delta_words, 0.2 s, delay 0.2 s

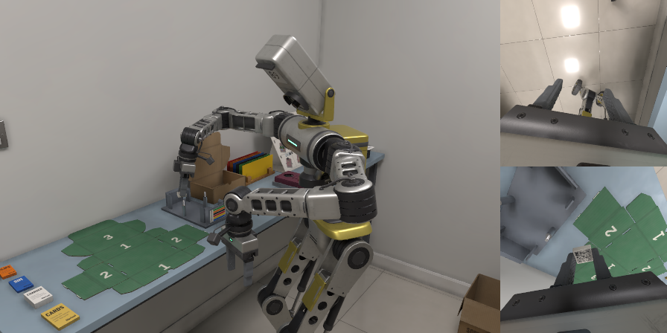R -250 575 1420, -19 98 -5, 29 0 -96, 31. L -27 616 945, 0 100 0, -53 0 85, 76. Base. Camera 727, 0 32 95, 100 0 0

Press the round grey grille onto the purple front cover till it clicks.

R right 0 close 10 L right 0 B448500482
